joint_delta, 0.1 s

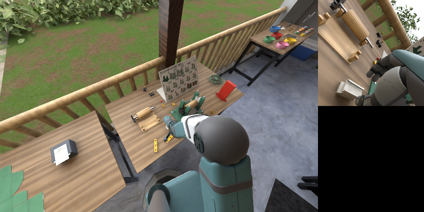R joints -79 43 121 -25 -21, 156 514 867, 24 7 -97, -11 99 4, 44, tips 15 17 125, 21 76 126, 4 77 125. Torso joints 690. Base. Head 68 57. Camera -34 238 1628, 20 50 -84, 93 -37 0

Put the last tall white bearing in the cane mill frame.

R491503512470409499t500500500i501500500m499500500
